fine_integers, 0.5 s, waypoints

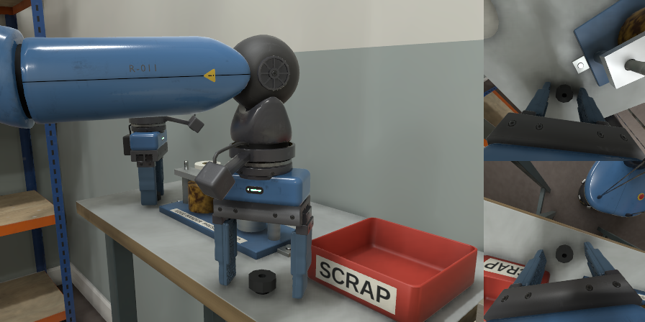R 351 -381 17, 0 0 -100, -38 92 0, 74. L 460 -11 17, 0 0 -100, -73 -68 0, 52. Base. Camera 30 -657 239, 71 67 -21, 69 -73 -1
35140,-38110,1718,-6116,30813,-52,7431,45987,-1086,1734,28805,-12506,39,5246,0,0,0

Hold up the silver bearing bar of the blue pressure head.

36432,-37010,9646,2309,29877,494,7431,45985,-1515,9766,28807,-12505,41,5246,9,11,1
